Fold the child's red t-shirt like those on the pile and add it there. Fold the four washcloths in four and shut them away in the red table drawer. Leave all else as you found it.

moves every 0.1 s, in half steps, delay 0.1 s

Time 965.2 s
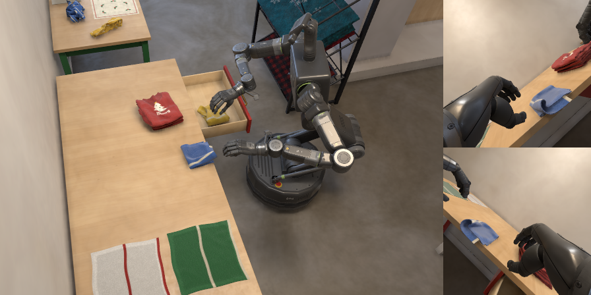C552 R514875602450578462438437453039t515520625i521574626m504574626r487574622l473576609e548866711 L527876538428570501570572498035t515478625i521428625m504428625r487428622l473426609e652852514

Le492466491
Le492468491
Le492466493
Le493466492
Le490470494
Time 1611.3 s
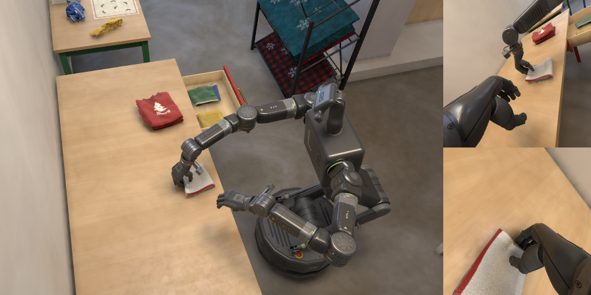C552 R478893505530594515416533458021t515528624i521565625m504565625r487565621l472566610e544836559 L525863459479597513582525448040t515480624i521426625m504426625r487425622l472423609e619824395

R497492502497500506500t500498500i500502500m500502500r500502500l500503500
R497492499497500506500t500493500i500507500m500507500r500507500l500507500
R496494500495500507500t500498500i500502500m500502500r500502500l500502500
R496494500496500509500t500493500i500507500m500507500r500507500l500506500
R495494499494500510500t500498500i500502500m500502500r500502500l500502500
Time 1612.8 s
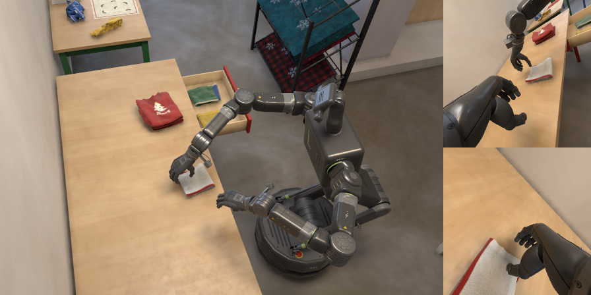C552 R476881504505600503411505455053t514513624i521581625m504581625r487581621l472584609e541829578 L525863459479597513582525448040t515480624i521426625m504426625r487425622l472423609e619824395

R519480512493502516500t501498500i500503500m500502500r500502500
R525492515491502517500m500502500r501502500l500502500
R533498518491500517500t500497500i500503500m500503500r501503500l500502500
R543498521489500518500
R552498525491500517500t500497500i500502500m500503500r500503500l500502500
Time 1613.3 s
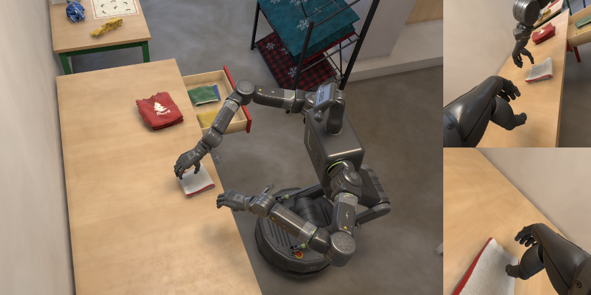C552 R481878506491599496411490456059t515510624i521584625m504584625r488585621l472587609e542826590 L525863459479597513582525448040t515480624i521426625m504426625r487425622l472423609e619823395

R558498528491502517500i500502500e511500563
R565500532491502517500t500497500i500503500m500503500r500503500l500502500e514500564
R570500536491500519500m500502500e516506563
R575502537492500518500t500497500i500503500m500503500r500503500l500502499
R575502537491500517500
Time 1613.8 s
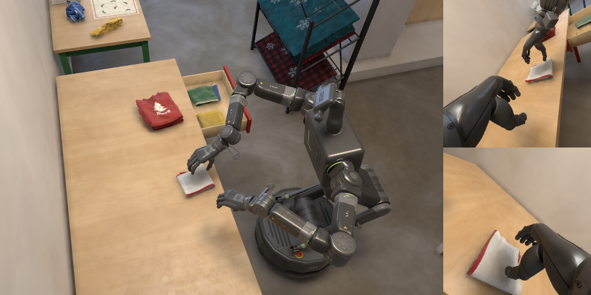C552 R495878513475596488414472458066t515506624i521588625m504588625r488588621l472590609e545826605 L525863459479597513582525448040t515480624i521426625m504426625r487425622l472423609e619824395

R551500524m500501500
R522498510498500504500t500499500l500503499
hold
hold
hold
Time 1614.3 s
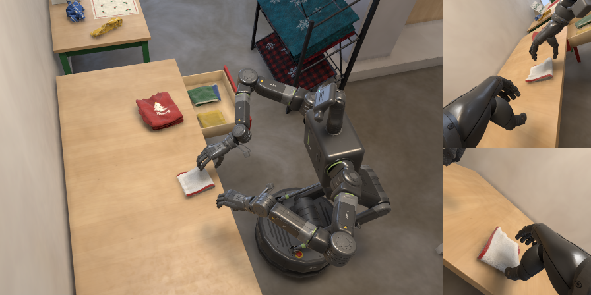C552 R503878517469594485415466460070t515505624i522589625m504589625r488590621l473590609e547829613 L525863459479597513582525448040t515480624i521426625m504426625r487425622l472423609e619824395

R508518509t500496500i500504500m500504500r500504500l500504498
R515538514t500497500i500502500m500503500r500502500
R519550517501500497500t500493500i499506500m500507500r500506500l499507497e503524510
R516546516t500497500i499502500m500502500r500502500l499505498e503520510
R513540511t500493500i500507500m500507500r500507500l499508496
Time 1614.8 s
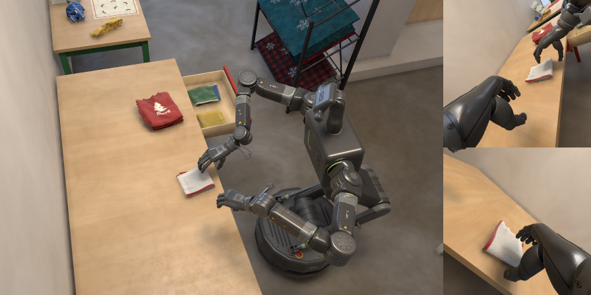C552 R506886520470594485415466459081t515498624i521595625m504595625r488595621l473594608e548833615 L525863459479597513582525448040t515480624i521426625m504426625r487425622l472423609e619824395

R510540508t500498500i500503500m500503500r500503500l499505498
R505534504501500497500t500496500i500504500m500504500r500505500l499506497
R502532503503500494500t500499500r500502500l499504498
R500528500503500494500
R500526500503500494500i500499500
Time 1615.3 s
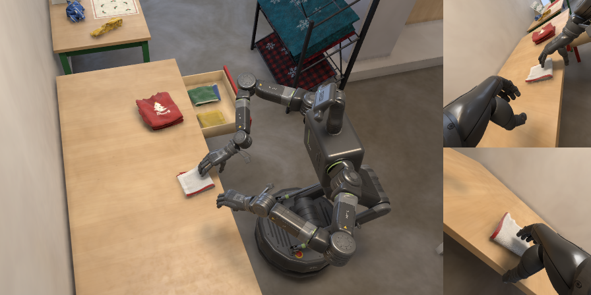C552 R507895520473595487414470459090t515494624i521600625m504599625r488600622l473597606e548838615 L525863459479597513582525448040t515480624i521426625m504426625r487425622l472423609e619824395

R500522500503500494500i500499500r500499500
R501514502503500494500t500503500i500498500m500497500r500497500l500499500
R504508502500500500500i500499500m500499500r500494500l500498501e499500498
R506504503496500509500t500508501i500496501m500498500e502508503
R509504504494500513500t500503500i500495500m500495500l499499500
